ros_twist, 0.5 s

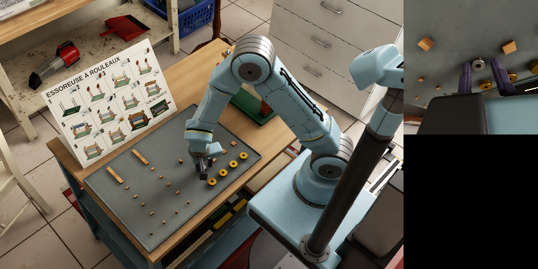R 391 226 25, 0 0 -100, -38 -92 0, 33. Base. Camera -168 756 1168, 45 -43 -78, -69 -72 0

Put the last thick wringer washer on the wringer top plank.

twist: {linear: {x: 0.000, y: -0.003, z: -0.003}, angular: {x: 0.00, y: 0.00, z: 0.00}}
gripper: {position: 0.000}
cmd_vel: {linear: {x: 0.000, y: 0.000}, angular: {z: 0.000}}
